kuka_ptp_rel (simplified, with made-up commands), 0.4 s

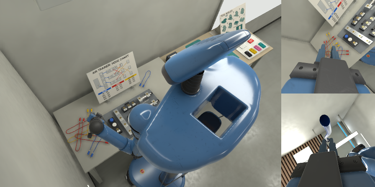R joints 64 -7 87 142 -99 70, 332 -424 428, 55 27 79, -25 95 -15, 12. L joints 31 -3 142 37 -109 -83, 431 282 397, 60 -30 -74, -79 -37 -50, 22. Torso joints 845. Base. Camera -149 500 1586, 36 -39 -85, -70 -72 4

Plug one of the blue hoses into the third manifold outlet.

R: PTP_REL {A1 -1.93, A2 3.56, A3 7.87, A4 3.31, A5 -0.46, A6 -0.29}
R: GRIP(0.0)
